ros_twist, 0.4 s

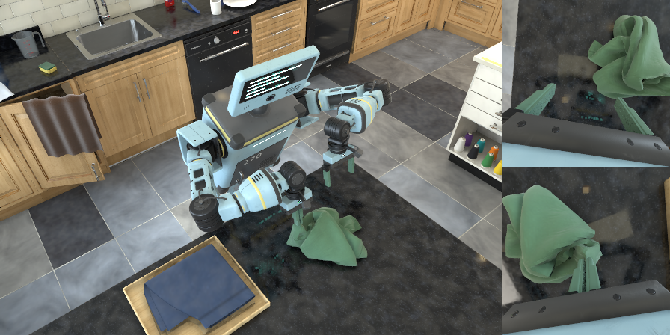R 475 -114 1061, 20 -1 -98, 0 -100 1, 3. L 435 123 1109, 20 0 -98, -2 -100 0, 110. Base. Camera 1164 -764 2229, -60 40 -69, 59 81 -4

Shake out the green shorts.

right_twist: {linear: {x: -0.001, y: -0.091, z: 0.041}, angular: {x: 0.00, y: 0.00, z: 0.00}}
right_gripper: {position: 0.001}
left_twist: {linear: {x: 0.000, y: 0.000, z: 0.000}, angular: {x: 0.00, y: 0.00, z: 0.00}}
left_gripper: {position: 0.110}
cmd_vel: {linear: {x: 0.000, y: 0.000}, angular: {z: 0.000}}
